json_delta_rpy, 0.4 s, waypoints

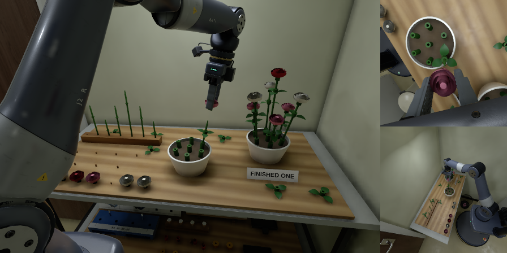R 479 -315 234, -7 19 -98, 92 -37 -13, 34. Base. Camera -108 -255 477, 88 1 -48, -1 -100 -4

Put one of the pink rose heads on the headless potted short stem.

{"arm": {"position": {"x": 1.8, "y": 5.4, "z": -26.8}, "grip": 0.29}, "base": {"forward": -0.4, "left": 0.2, "turn_left": 0.0}}
